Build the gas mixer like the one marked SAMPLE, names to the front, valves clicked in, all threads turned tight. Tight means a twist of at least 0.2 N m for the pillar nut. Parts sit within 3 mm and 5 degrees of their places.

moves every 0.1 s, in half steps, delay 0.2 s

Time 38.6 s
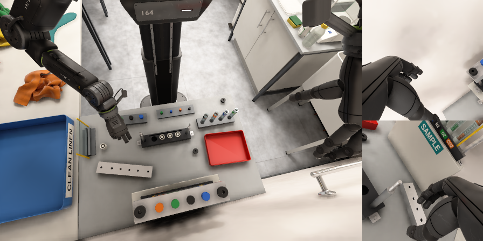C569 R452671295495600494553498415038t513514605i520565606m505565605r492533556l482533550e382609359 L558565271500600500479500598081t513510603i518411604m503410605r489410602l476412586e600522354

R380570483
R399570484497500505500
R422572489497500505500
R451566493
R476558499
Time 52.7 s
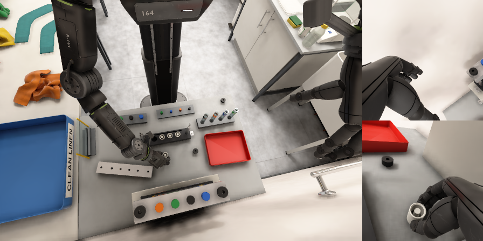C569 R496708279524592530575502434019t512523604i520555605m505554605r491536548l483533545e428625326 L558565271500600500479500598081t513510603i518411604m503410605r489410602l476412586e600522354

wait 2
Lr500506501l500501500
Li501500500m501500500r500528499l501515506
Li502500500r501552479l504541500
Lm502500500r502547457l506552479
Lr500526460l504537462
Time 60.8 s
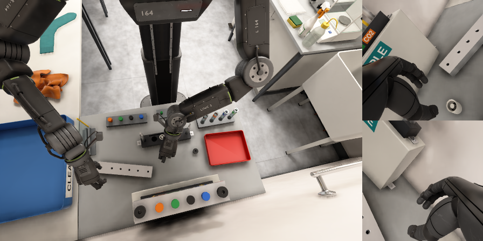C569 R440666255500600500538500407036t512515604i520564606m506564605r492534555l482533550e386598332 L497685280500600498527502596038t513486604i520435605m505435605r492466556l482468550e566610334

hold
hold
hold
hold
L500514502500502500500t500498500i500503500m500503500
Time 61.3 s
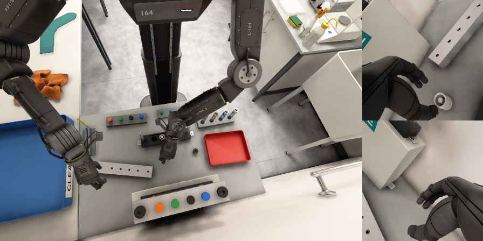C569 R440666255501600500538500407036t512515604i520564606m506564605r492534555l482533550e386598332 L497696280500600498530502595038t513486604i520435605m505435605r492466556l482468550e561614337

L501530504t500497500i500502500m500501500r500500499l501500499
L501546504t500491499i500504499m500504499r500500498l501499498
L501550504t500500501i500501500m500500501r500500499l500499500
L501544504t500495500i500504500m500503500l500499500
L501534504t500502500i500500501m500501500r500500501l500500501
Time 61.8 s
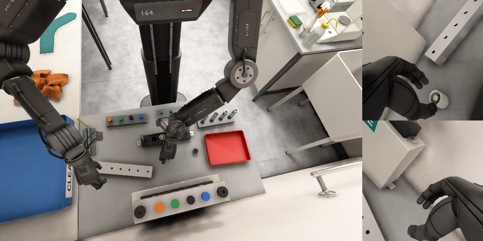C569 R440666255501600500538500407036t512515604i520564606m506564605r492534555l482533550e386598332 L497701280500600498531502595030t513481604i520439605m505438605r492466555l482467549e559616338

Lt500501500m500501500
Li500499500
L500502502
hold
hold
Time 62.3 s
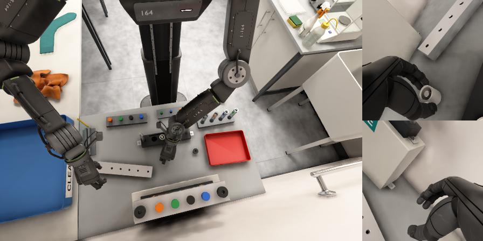C569 R440666255501600500538500407036t512515604i520564606m506564605r492534555l482533550e386598332 L497706280500600498531502595031t513482604i520439606m505439605r492466555l482467550e554619340

hold
Lt500495500i500505500m500505500
hold
Lt500495500i500505500m500505500
Lt500495500i500506500m500505500
Lt500501500i500501500m500506500
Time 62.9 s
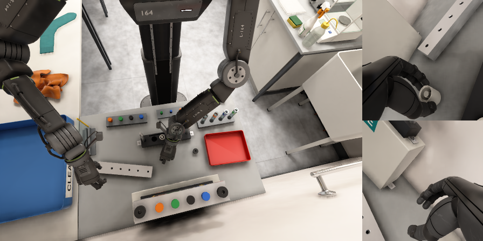C569 R440666255501600500538500407036t512515604i520564606m506564605r492534555l482533550e386598332 L497706280500600498531502595024t513479605i520443605m505443605r492466555l482467550e554619340

Lt500496499i500502499m500502499
Lt501488497i499505498m500503498r500500498l500500498
Lt502480494i499508497m500505496
L501488504t502481494i499509498m499507497r500500497
L501468506i499510497m499508497l501500498
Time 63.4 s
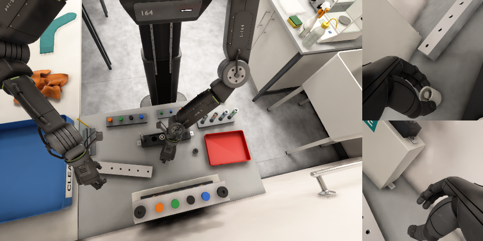C569 R440666255501600500538500407036t512515604i520564606m506564605r492534555l482533550e386598332 L497706280500600498531502595021t513479605i520445605m505445605r492466555l482467550e554619340

L490450518r500500498e533484487
L473438540t501483495m500509497r500500498l501500498e535486491
L455438565r500500498l500500498e524494499
L439444585e509506509
L436462590500500502500r500500498l500500498e494514515
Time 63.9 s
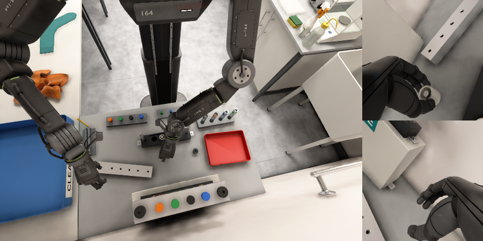C569 R440666255501600500538500407036t512515604i520564606m506564605r492534555l482533550e386598332 L495700282500600498531502595018t513476604i520445605m505446605r492467552l483467547e558617338

L441486581e480522519
L456510561e474522518
L475528538m500508497r500499499l500499499
L490530518
hold
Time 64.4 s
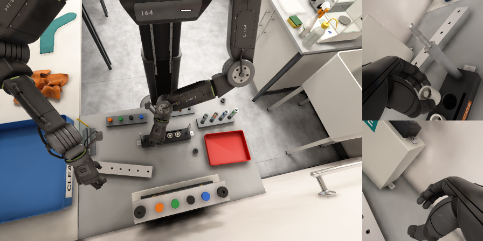C569 R440666255501600500538500407036t512515604i520564606m506564605r492534555l482533550e386598332 L483694298499600498531502595018t513477604i520446605m505446605r492467549l482467544e558620341

hold
Lr499499499l500499499
hold
hold
L500500502
L500504502
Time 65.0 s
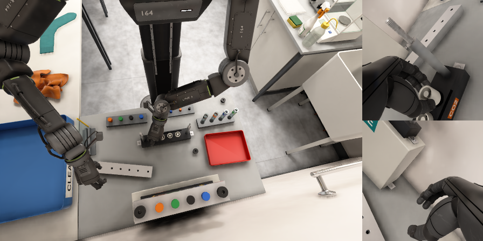C569 R440666255501600500538500407036t512515604i520564606m506564605r492534555l482533550e386598331 L482698300499600498531502595018t513477604i520446605m505446605r491465547l482465543e556622343

L500508502r500499499
L502512502
L502514502
L502514502
L500514502
L500514502
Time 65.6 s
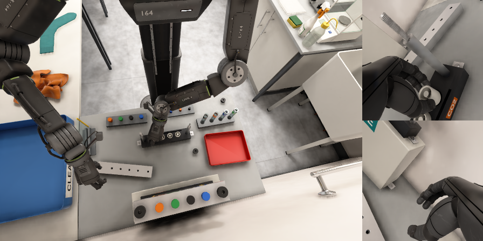C569 R440666255501600500538500407036t512515604i520564606m506564605r492534555l482533550e386598332 L482700300499600498531502595018t513477604i520446605m505446605r491464547l482465543e555622344

L500514502
L502514502
hold
hold
hold
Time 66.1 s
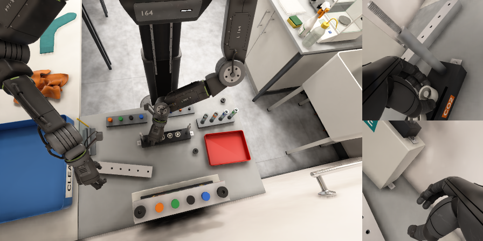C569 R440666255501600500538500407036t512515604i520564606m506564605r492534555l482533550e386598331 L482703300499600498531502595018t513477604i520446605m505446605r491464547l482465543e553623345

Lt500484495m500507497
R502498502 L500498502t500493498i499504499m500503499
L500494502t500501500i500499500m500499500
L502490502t500501500
L505472503500498500500t500501500i500498500m500498500
L510456511t500502500i500498500m500498500e527486488
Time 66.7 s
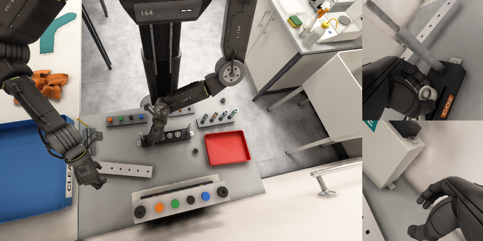C569 R440666255501600500538500407036t512515604i520564606m506564605r492534555l482533550e386598331 L482703300499600498531502595020t513478604i520445605m505445605r491464547l482465543e553623345

L529446532500496502500t500504500i500496500m500496500e554488496
L555448557498494500500t500505500i500495500m500495500r500500503l500501503e579490513
L578460582498490500500t500503500r500501503e596498535
L595472598498490500500r500502506l501502505e604500550
L602482607500488500500r500501503l500500503e606498562
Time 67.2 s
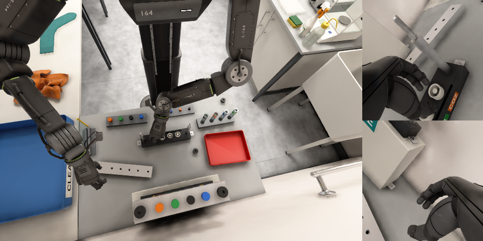C569 R440666255501600500538500407036t512515604i520564606m506564605r492534555l482533550e386598331 L485696303499600498529502596029t513482604i521440605m505440605r491464547l482465543e560622344

L606484608500490500500l500500502e603492568
L607486610500490500500r500500502l500500501e600486575
L607486610500490498500i499500500l500500501e596480579
L604486608500488498500e590476580
L600488605500488498500r500500502l500500501e584472579
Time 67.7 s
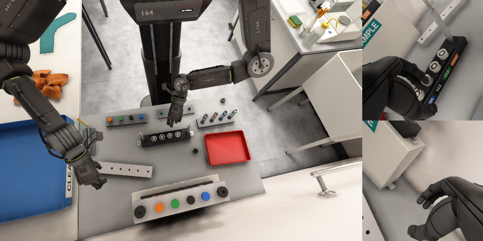C569 R440665255501600500538500407036t512515604i520564606m506564605r492534555l482533550e386598331 L505691323499600497522503598033t513483604i521438605m505438605r492466552l482466548e581621356

L588502593500490500500
L573518574500492500500
L547534550
R500498502 L526540529500496500500
L510532513
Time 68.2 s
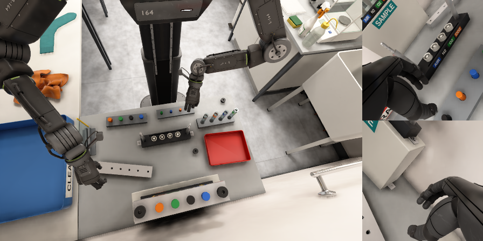C569 R440665255501600500538500407036t512515604i520564606m506564605r492534555l482533550e386598331 L524690342499600496514504599033t513483604i520438605m505438605r492466555l481466549e597616371

hold
hold
hold
hold
hold
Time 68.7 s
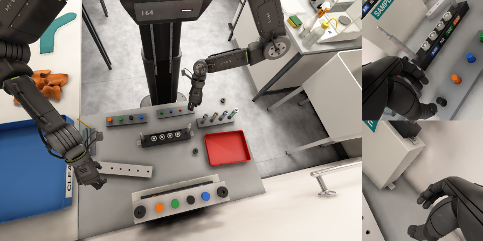C569 R440665255500600500538500407036t512515604i520564606m506564605r492534555l482533550e386598331 L527696345499600496513504599033t513483604i520438605m505438605r492466555l481466549e597617375

hold
L500500502
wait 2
L500516502t500495500i500505500m500505500l501501501
L501532504
L501546504i500505500m500505500e481516495
L501550504t500496500i500504500m500504500
L501544504t500496499m500502499
L501534504t500499500m500501500
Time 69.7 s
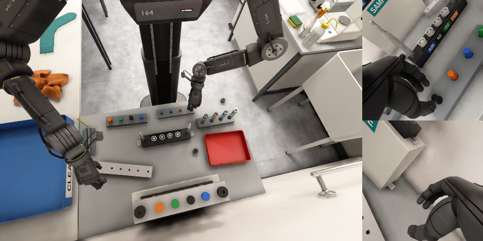C569 R440665255500600500538500407036t512515604i520564606m506564605r492534555l482533550e386598331 L527701345499600496513504599023t513479604i520443605m505443605r492466555l482467550e596618375

L500520502t500499500i500501500m500501500
Lt500495499i500503499m500503499r500500499l500500499
Lt500499500i500501500m500501500r500501500l500500499
Li500499500m501499500r500500501l500499500
Lt500502501r500500501l500500501
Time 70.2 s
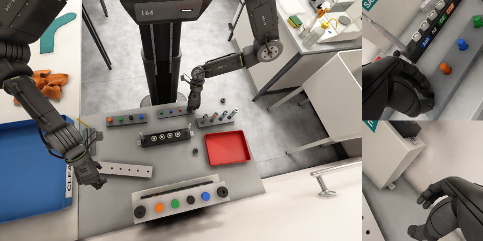C569 R440665255500600500538500407036t512515604i520564606m506564605r492534555l482533550e386598331 L527706346499600496513504599015t513474604i520447605m505447605r492466555l482467550e593621375

hold
Lt500496500i500504500m500504500
Lt500495500
Lt500495500i500505500m500505500
Lt500496500i500505500m500505500
Lt500496500i500505500m500505500
Lt500499500i500501500m500501500
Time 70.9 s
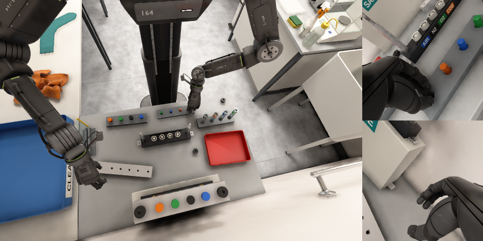C569 R440665255500600500538500407036t512515604i520564606m506564605r492534555l482533550e386598331 L527706346499600496513504599009t513471605i520450605m506450605r492466556l482467550e593621375

Lt500494498i500502499m499502499r500500499l500500499
Lt501489496i499503498m499503498r500500497l501500498
Lt501487495i499505498m499505497
Lt501489496m500506497l501500498
L500490502i499506498m500507497r500500498l501500498
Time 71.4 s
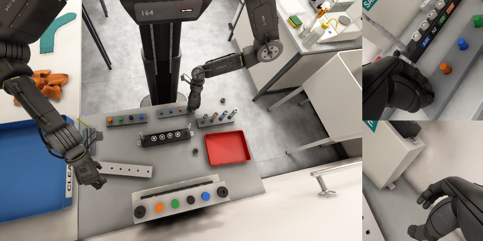C569 R440665255500600500538500407036t512515604i520564606m506564605r492534555l482533550e386598331 L527706346499600496513504599005t513469604i520452605m505451605r492466554l482467549e593621375

L500472502r500500498
L489454495r500500498l500500498
L469440484e501492480
L441442470500502500500r500500498l500500498e477506463
L415454454e450522448
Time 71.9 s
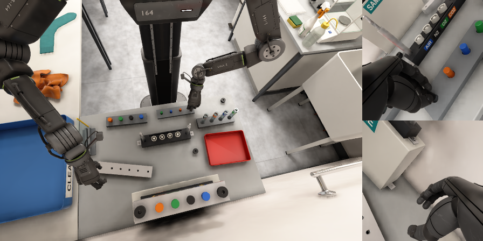C569 R440665255500600500538500407036t512515604i520564606m506564605r492534555l482533550e386598331 L526702345499600496513504599004t513469604i520452605m505451605r492467551l483467546e594620375

L400466437r500500498l500499498e429530441
L398474424e420528437
L412476407e426516434
L434476392t500489496r500499499l500499499e438502432
L457476385e452490432
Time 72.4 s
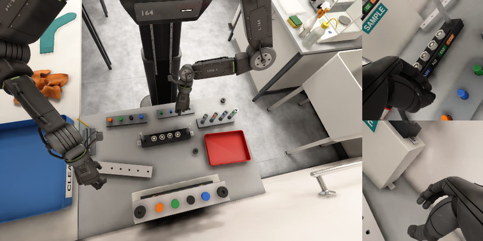C569 R440665255500600500538500407036t512515604i520564606m506564605r492534555l482533550e386598331 L509694334500600497513503599004t513469604i520452605m505451605r492467549l482466544e585623365

L477478382e467482436
L488488391e472482445
L495504410r499499499e474486459
L497522436
L499532464
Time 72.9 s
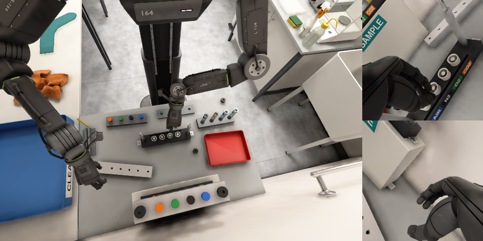C569 R440665255500600500538500407036t512515604i520564606m506564605r492534555l482533550e386598331 L501690311500600497514503599004t513469604i520452605m505451605r492466548l482465543e575622352

L502532486
L502520498
hold
hold
hold
